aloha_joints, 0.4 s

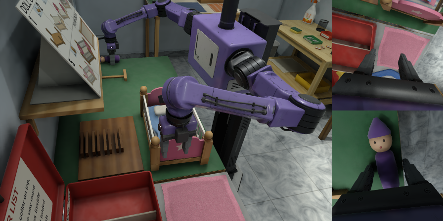R joints 99 82 62 84 -62 -85 -148, 455 -555 16, 0 0 -100, -11 -99 0, 71. L joints 155 81 38 106 59 124 -115, 435 433 232, 0 0 -100, -100 6 0, 55. Torso joints 675. Base. Camera 656 888 793, -29 -72 -63, -94 34 5
[2.697, 1.413, 0.670, 1.850, 1.021, 2.161, -2.000, 0.58, 1.736, 1.439, 1.087, 1.467, -1.083, -1.487, -2.583, 0.75, 0.675, 0.000, 0.000, 0.000]

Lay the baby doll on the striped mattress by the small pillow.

[2.697, 1.413, 0.670, 1.851, 1.021, 2.161, -2.000, 0.58, 1.736, 1.438, 1.087, 1.466, -1.083, -1.485, -2.583, 0.70, 0.675, 0.000, 0.000, 0.000]
